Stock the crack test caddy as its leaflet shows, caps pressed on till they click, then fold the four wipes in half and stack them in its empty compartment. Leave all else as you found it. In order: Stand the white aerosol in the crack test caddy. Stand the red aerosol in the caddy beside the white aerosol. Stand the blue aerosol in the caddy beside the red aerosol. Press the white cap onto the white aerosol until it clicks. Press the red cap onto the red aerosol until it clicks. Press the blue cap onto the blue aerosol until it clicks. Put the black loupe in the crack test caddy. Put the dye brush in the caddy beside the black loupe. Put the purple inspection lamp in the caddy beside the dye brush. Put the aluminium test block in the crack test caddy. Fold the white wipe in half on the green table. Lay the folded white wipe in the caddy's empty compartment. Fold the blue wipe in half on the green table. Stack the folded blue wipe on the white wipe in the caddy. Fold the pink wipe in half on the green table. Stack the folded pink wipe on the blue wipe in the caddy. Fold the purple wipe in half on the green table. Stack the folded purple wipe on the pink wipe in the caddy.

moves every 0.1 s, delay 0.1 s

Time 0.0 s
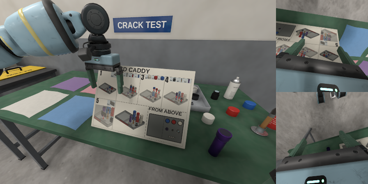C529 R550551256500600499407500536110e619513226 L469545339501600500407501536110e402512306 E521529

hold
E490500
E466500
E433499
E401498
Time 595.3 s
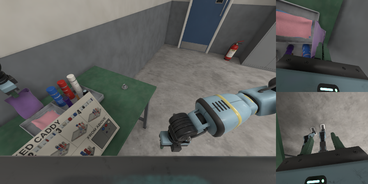C545 R535637292500600500600500501058e606551300 L333606347471595514415468542003e360558263 E500546

L523519488499500498500
L523519488499500497500
L524520488498500496500
L524520488498500496500
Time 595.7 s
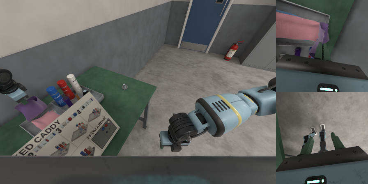C545 R535637292500600500600500501058e606551300 L341613342474596513414471542003e358559257 E500546

L523519488498500497500
L523519489499500497500
L524520489499500496500
L523520489498500496500
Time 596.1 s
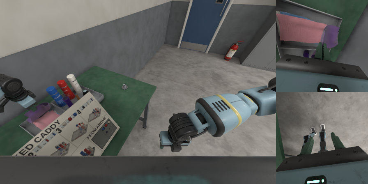C545 R535637292500600500600500501058e606551300 L353623336479597510413477543003e357560254 E500546

L522520489498500497500
L520518490498500497500
L518516491
L517515492499500498500
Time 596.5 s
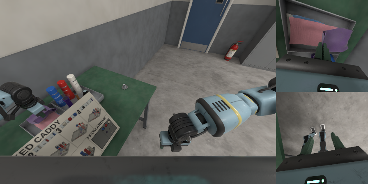C545 R535637292500600500600500501058e606551300 L363631332484598508412482543003e357562253 E500546

L516516492499501498500
L515516492499500498500
L516515493499500498500
L516515493499500498500
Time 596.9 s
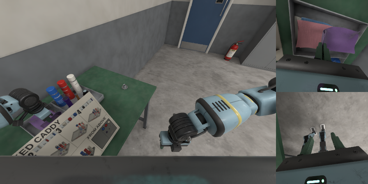C545 R535637292500600500600500501058e606551300 L369637329486599507411484544003e357564252 E500546

L515516492499500498500
L515516492499500498500
L515515493500500498500
L514513494500500498500
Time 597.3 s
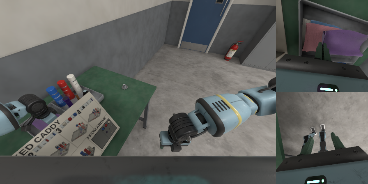C545 R535637292500600500600500502058e606551300 L377645325489599505411488543003e358567253 E500546

L511511494
L506506497499500499500e501500502
L502502499e500498502
hold
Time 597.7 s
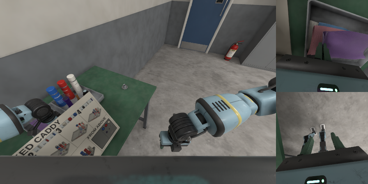C545 R535637292500600500600500501058e606551300 L381649323491599505411490544003e358568253 E500546

hold
hold
hold
hold
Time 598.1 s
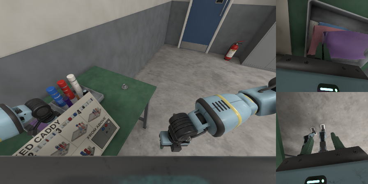C545 R535637292500600500600500502058e606551300 L381649323491600504410490544003e358568253 E500546

hold
L501499500500500500511
L502499499500500500527
L503499499
L503499498500500500514
L503495498
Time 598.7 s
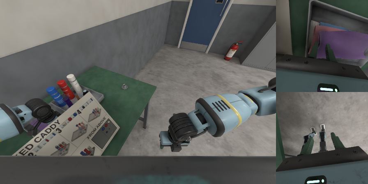C545 R535637292500600500600500501058e606551300 L382649322491600504410490543030e358568253 E500546

L502490498
L502486499
L502484500500500500506
L501479500498500497500
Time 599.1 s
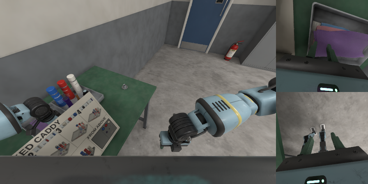C545 R535637292500600500600500501058e606551300 L383645322491600504410490544032e358566252 E500546

L498475500497500494513
L491472498497500493500
L484471494498500495518
L478471491
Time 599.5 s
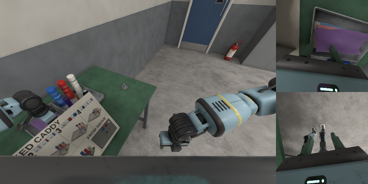C545 R535637292500600500600500501058e606551300 L382635321498600501410498544051e356562250 E500546

L474472490499500499519
L473473490
L476476490500500500508
L482482492
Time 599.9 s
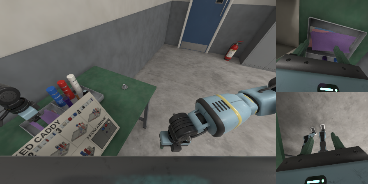C545 R535637292500600500600500501058e606551300 L371622317500600500410500544084e353553243 E500546

L488488495
L494494498
hold
hold
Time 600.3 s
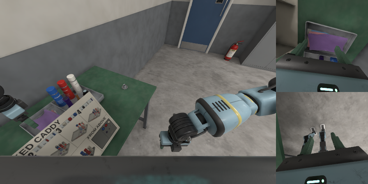C545 R535637292500600500600500501058e606551300 L365617315500600500410500544091e352549239 E500546

hold
L500500500
hold
L500501500
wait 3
B497501504
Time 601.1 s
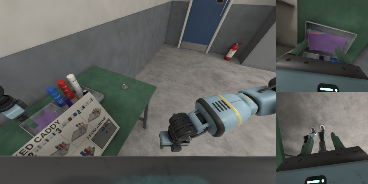C545 R535637292500600500600500501058e606551300 L365617315500600500410500544091e352549239 E500546

B489504517
B477508535
L498499496500500500500 B466511550
B459513560
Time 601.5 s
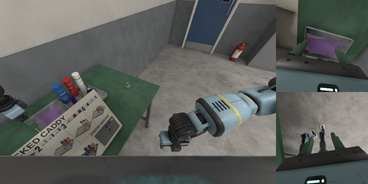C545 R535637291500600499600500502058e603551299 L365617314500600500410500544091e351549234 E500546

B456513564
B458512562
L502500501 B465511554
B474509541
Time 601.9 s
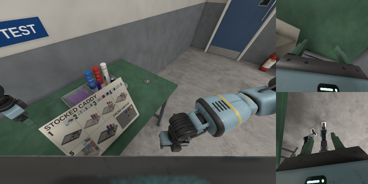C545 R536637292500600500600500501058e606551301 L366617315500600500410500544091e353549240 E500546

B485505523
B494503510
B496506513
B490514528
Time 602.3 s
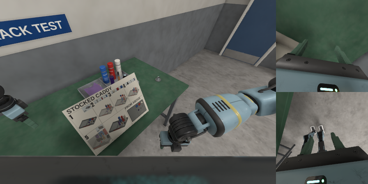C545 R536637292500600500600500501058e606551301 L366617315500600500410500544091e353549240 E500546

B483521544
B477527555
B475530560
B475530561
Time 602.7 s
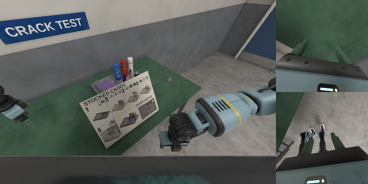C545 R535637292500600500600500502058e606551300 L365617315500600500410500544091e353549239 E500546

B477527556
B481523547
B487516534
B493508517
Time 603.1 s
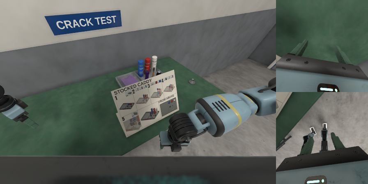C545 R536637292500600500600500501058e604551301 L366617315500600500410500544091e351549236 E500546

hold
hold
hold
hold
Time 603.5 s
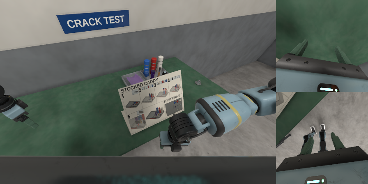C545 R535637292500600500600500501058e605551300 L365617315500600500410500544091e352549239 E500546

hold
hold
hold
hold
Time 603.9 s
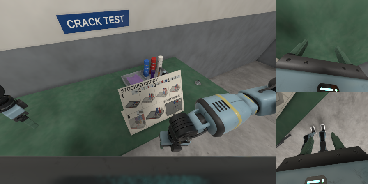C545 R535637292500600500600500501058e606551301 L366617315500600500410500544091e353549240 E500546

hold
hold
hold
hold
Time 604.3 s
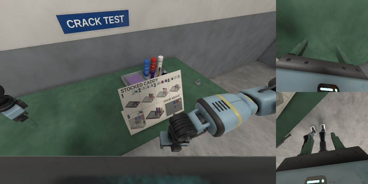C545 R535637292500600500600500501058e606551300 L365617315500600500410500544091e352549240 E500546

hold
hold
hold
hold
